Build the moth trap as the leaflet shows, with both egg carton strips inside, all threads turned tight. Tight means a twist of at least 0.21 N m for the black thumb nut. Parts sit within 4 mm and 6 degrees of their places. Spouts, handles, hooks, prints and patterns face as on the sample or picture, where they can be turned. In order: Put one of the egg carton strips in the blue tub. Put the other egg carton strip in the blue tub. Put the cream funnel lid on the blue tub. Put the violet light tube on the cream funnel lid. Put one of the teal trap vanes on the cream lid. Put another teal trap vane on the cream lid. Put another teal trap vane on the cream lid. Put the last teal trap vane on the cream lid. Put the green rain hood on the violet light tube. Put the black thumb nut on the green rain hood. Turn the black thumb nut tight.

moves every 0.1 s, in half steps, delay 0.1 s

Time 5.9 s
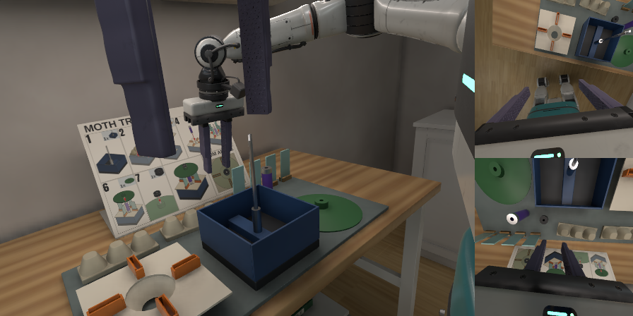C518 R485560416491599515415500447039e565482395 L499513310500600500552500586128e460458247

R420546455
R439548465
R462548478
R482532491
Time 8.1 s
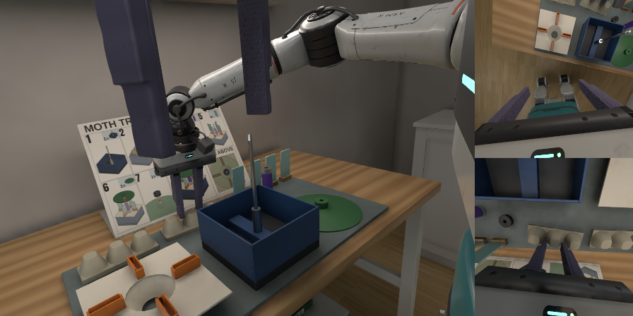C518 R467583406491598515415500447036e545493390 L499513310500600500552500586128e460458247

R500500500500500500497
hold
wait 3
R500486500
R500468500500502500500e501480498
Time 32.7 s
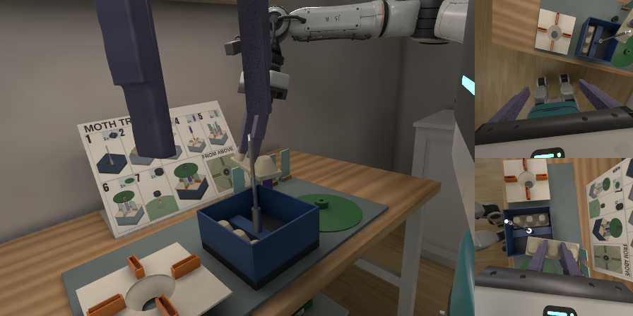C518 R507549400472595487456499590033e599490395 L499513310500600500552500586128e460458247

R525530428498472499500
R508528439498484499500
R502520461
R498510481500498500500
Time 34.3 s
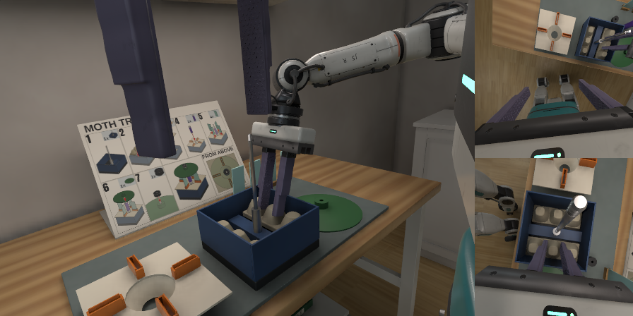C518 R513575382477596481437500578033e602496395 L499513310500600500552500586128e460458247

R500512500
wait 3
R500502500500500500505
hold
hold
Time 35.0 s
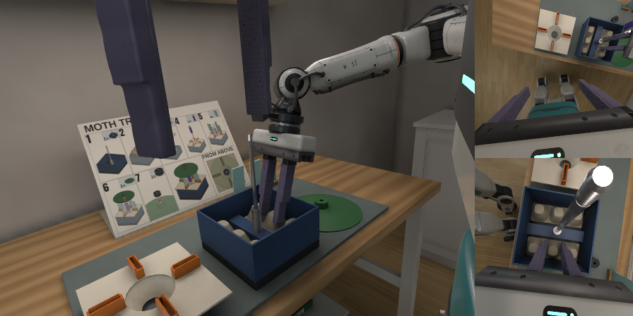C518 R513577382477596481437500578032e602497395 L499513310500600500552500586128e460458247

hold
hold
hold
R500484500
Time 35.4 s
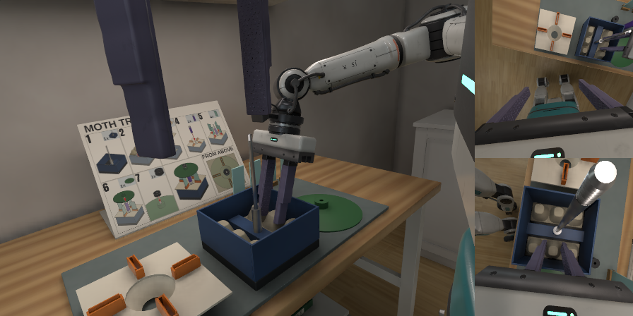C518 R513577382477596481437500578038e602497395 L499514310500600500552500586128e460458247

R498464504
R489442517501500498500
R476428530503500495495
R450430537506500492500
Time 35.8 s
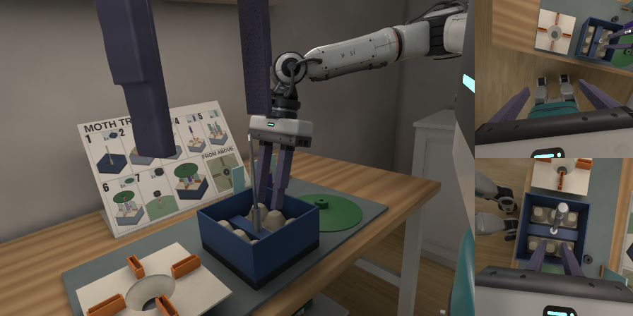C518 R512568385478596482437500578038e602496395 L499513310500600500552500586128e460458247

R427444535507500490500e408448510
R413464503510500489500
R412478467510500489500
R421494435510502489500
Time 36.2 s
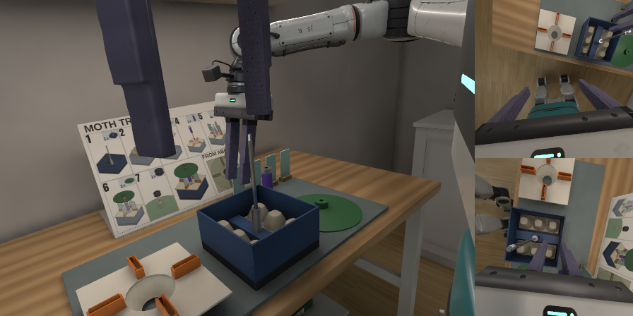C518 R496557388485598487437501578033e584486397 L499514310500600500552500586128e460458247

R432502421510502489500
R444512411510500489500e403470471
R451518406509500491500e404474463
R459526403509500491500
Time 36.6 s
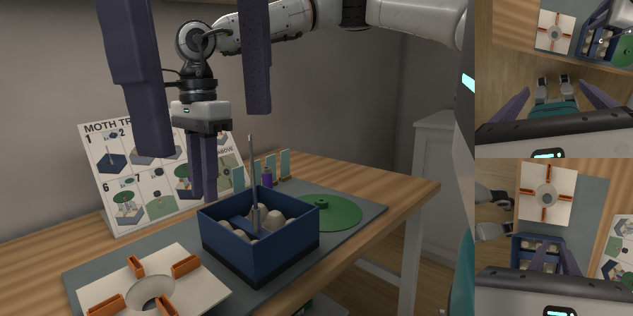C518 R483558373493600494438501578033e560479393 L499513310500600500552500586128e460458247

R467536410509500491500
R476546432505500494500
R486550457
R494536481
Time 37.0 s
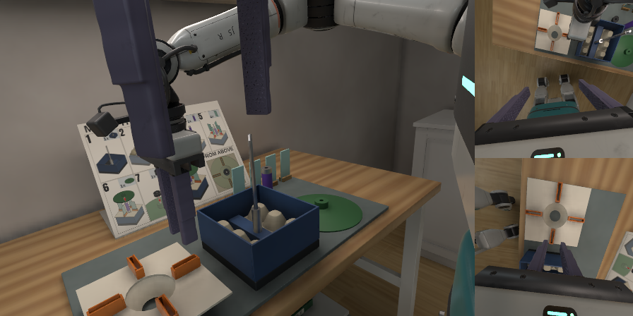C518 R475567353500600500438500578033e541478384 L499513310500600500552500586128e460458247

R500518496
R500506500500500500500
R500502500
hold
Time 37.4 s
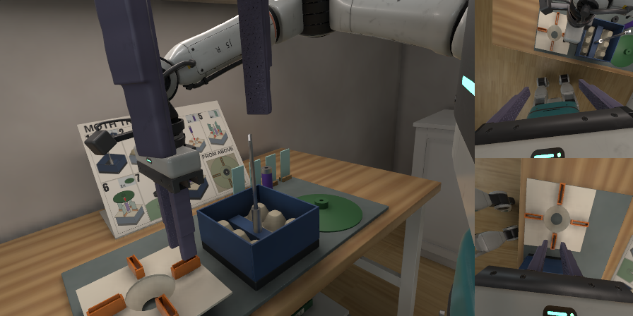C518 R475571352500600500438500578033e539481383 L499513310500600500552500586128e460458247

hold
R502510501
R502522501
R500534500
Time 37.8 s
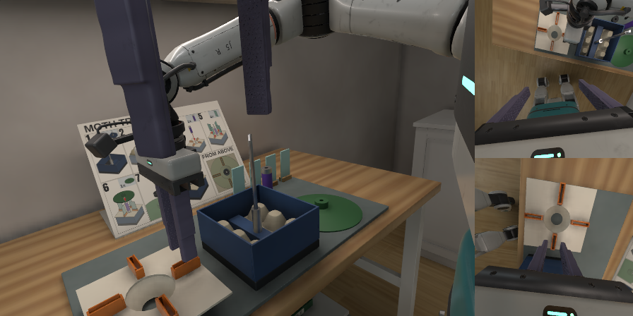C518 R475572352500600500438500578033e539481383 L499513310500600500552500586128e460458247

R500538500499500502500
R500532500
R500520500
R500512500
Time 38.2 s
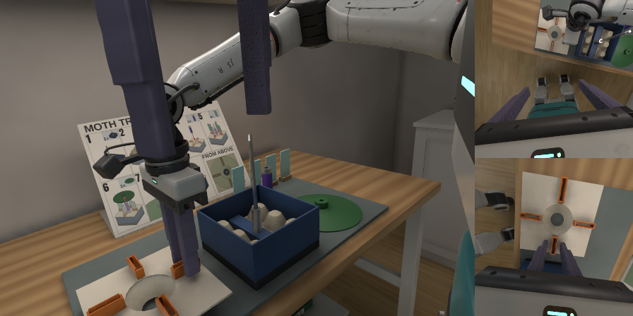C518 R475579352500600500438500578033e538485384 L499514310500600500552500586128e460458247

hold
hold
R500498500500500500468
hold
hold
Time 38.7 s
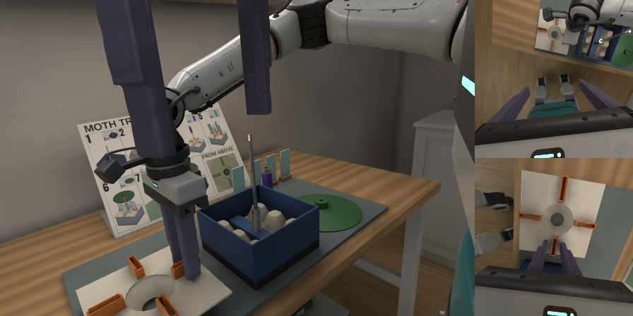C518 R475580352500600500438500578033e537485384 L499513310500600500552500586128e460458247

hold
hold
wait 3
R500486500
R500468500e505478498
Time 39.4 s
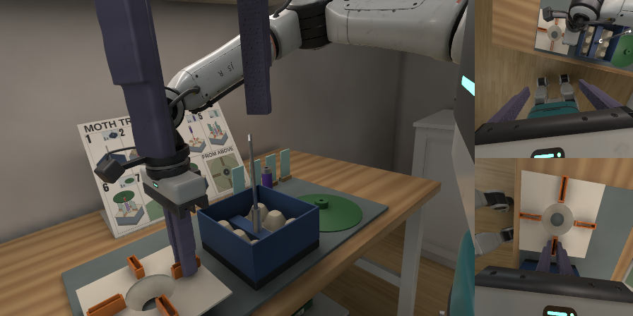C518 R475580352500600500438500578013e537485384 L499513310500600500552500586128e460458247

R504442502e516462499
R513422506e527460505
R522406513
R532400521
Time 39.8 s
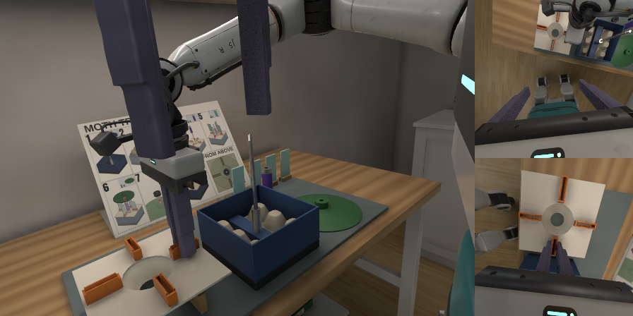C518 R476569353500600500438500578013e541479384 L499514310500600500552500586128e460458247

R542402523
R546404528
R548406533
R551410537e563472507
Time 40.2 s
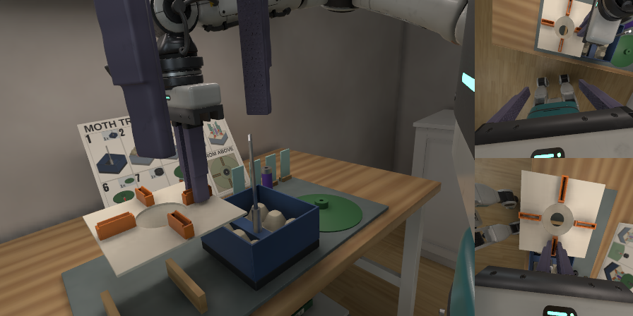C518 R484547358499600500438500578013e553471387 L499514310500600500552500586128e460458247

R556416539e566476506
R561420544
R564426550
R567436558
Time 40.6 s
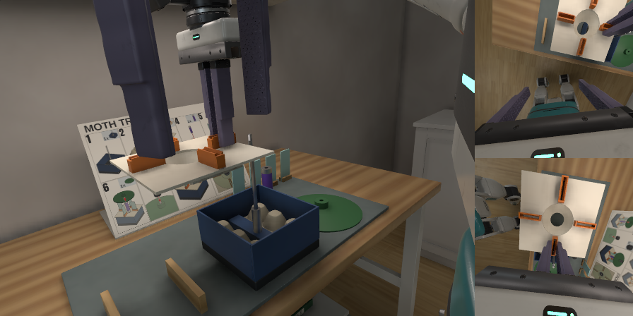C518 R496529366499600500438500578013e568466389 L499513310500600500552500586128e460458247

R571452565
R571466567
R561488562e559522507
R546506550
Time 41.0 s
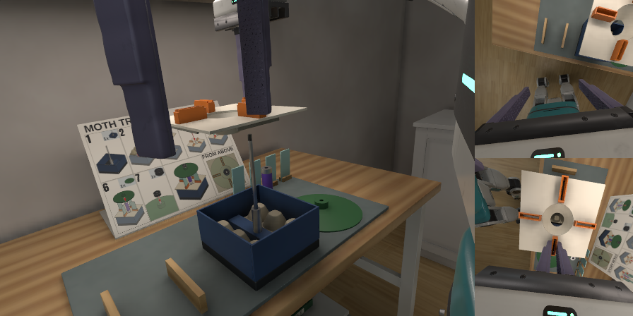C518 R512518379499600499438500578013e584470392 L499514310500600500552500586128e460458247

R529512532
R512510515
R502506505
hold
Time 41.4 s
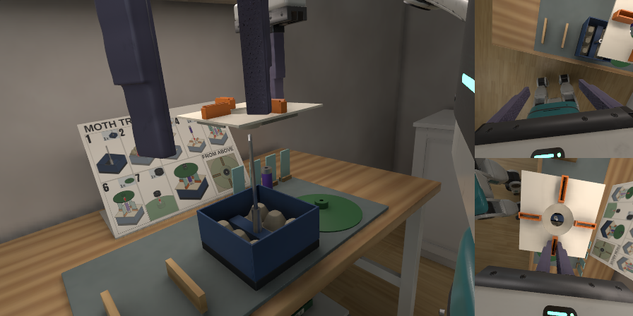C518 R519519387500600500438500578013e590474393 L499514310500600500552500586128e460458247

hold
R500498500
R500500500
R501512498
R501528498
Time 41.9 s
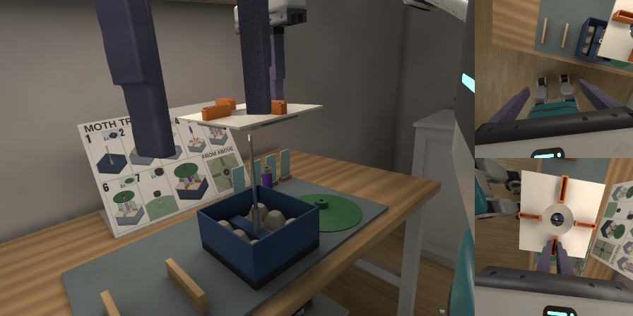C518 R519520387500600500438500578013e590474393 L499513310500600500552500586128e460458247

R500554500
R500578500
R500594500
R501600498e513530506
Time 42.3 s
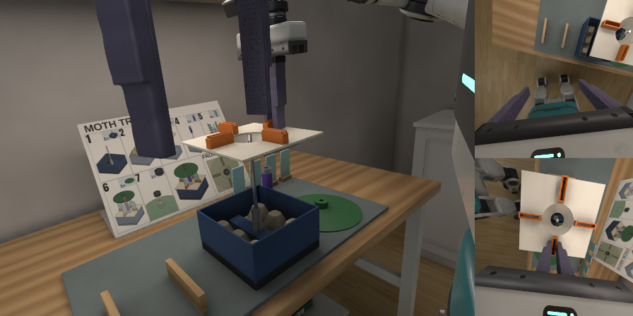C518 R519534387500600500438500578013e592479394 L499514310500600500552500586128e460458247

R501600498e509524504
R500596500
R500582500
R500564500
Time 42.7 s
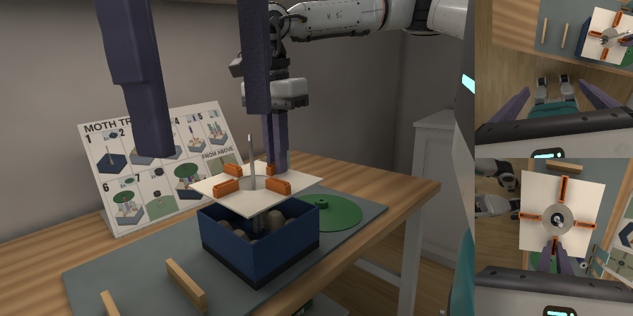C518 R519553387500600500438500578013e593485396 L499513310500600500552500586128e460458247

R498538499
R498516499
hold
hold
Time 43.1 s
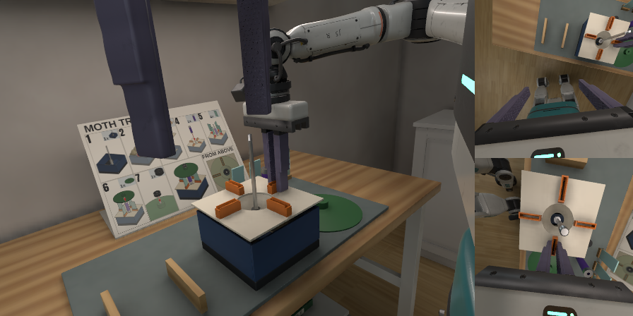C518 R519563387500600500438500578013e593488396 L499513310500600500552500586128e460458247

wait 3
R500502500
R500508500499498502500
R500510500
R500510500
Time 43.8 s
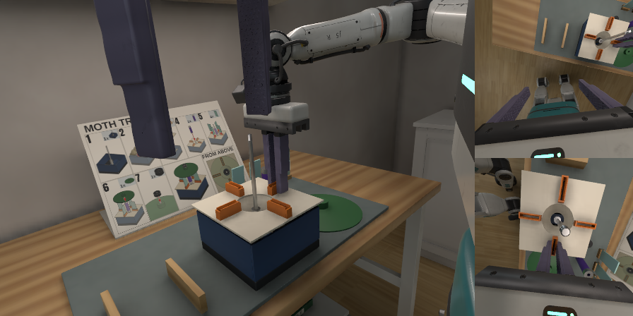C518 R519564387500600500437500578013e593488396 L499514310500600500552500586128e460458247

R500510500
R500510500
hold
R501500498
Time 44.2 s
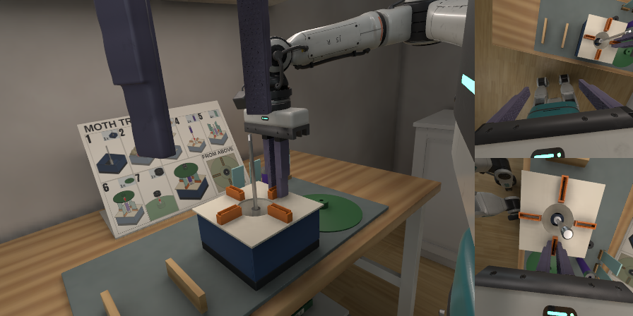C518 R519566387500600500437500578013e593489397 L499513310500600500552500586128e460458247

hold
hold
R500500500500502500500
R500500500500502500512
hold
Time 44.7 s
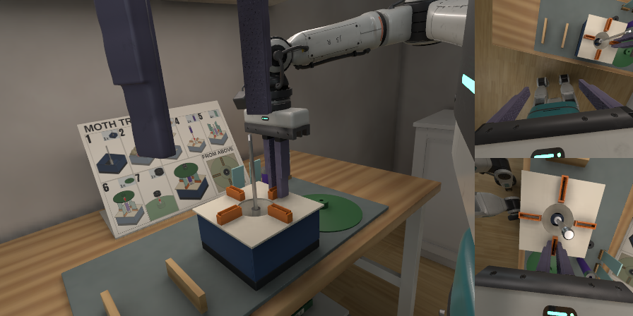C518 R519566387500600500438500578013e593489397 L499514310500600500552500586128e460458247

hold
hold
hold
hold
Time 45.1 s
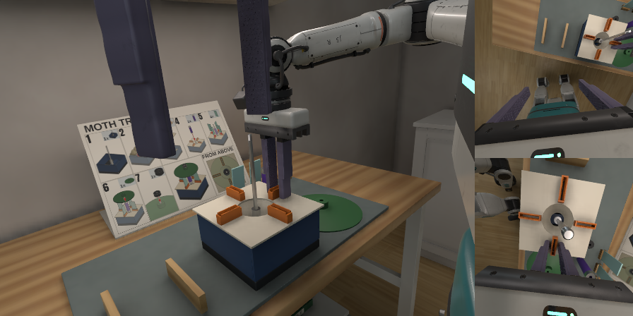C518 R519566387500600500438500578025e593489397 L499514310500600500552500586128e460458247

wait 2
R500490500
R500474500
R500454504
R497440514500500500521
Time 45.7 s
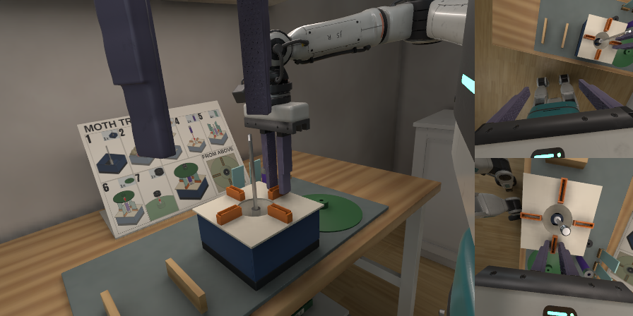C518 R519564387500600500438500578025e593488396 L499514310500600500552500586128e460458247

R495446545e497482496
R494462575
R493480590
R491494594
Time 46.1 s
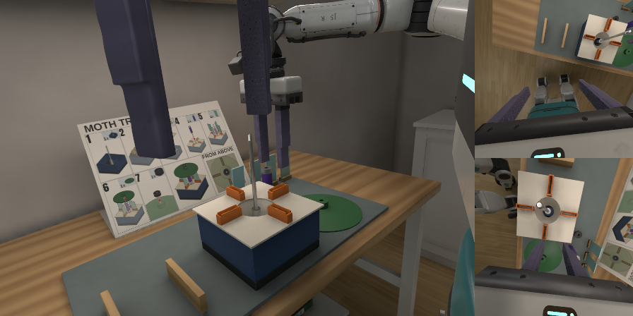C518 R518553396499600500438500578046e593485396 L499513310500600500552500586128e460458247

R491504594503500499500
R493514590
R494528564
R496536538
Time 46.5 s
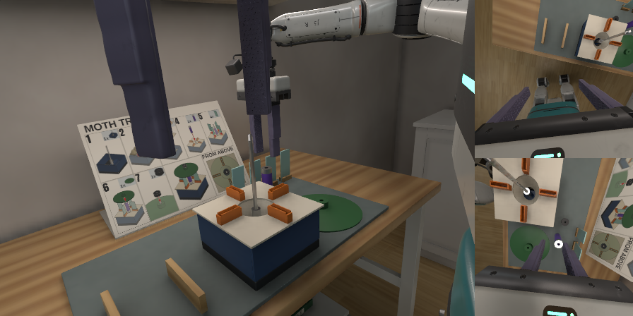C518 R516554418500600500438500578046e589486397 L499514310500600500552500586128e460458247

R498528517
R500514504
hold
hold
